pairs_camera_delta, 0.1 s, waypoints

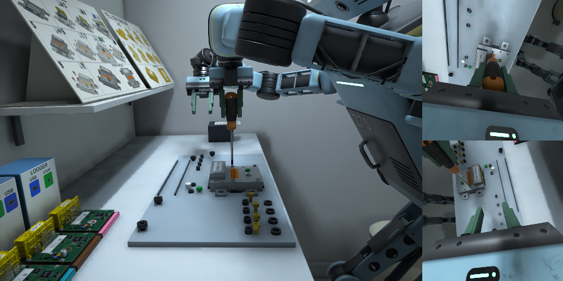R -29 -100 965, -2 88 -47, -100 1 7, 42. L 55 -74 805, 4 97 23, 100 -3 -5, 33. Base. Camera 308, -4 -97 -23

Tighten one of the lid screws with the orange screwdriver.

R: position x=+0 y=+0 z=+0 rotation rx=+0.2 ry=+0.1 rz=+0.1 | L: position x=+0 y=+0 z=+0 rotation rx=-1.0 ry=-26.4 rz=-6.2 grip=-33 | base forward=+0 left=+0 turn_left=+0.0
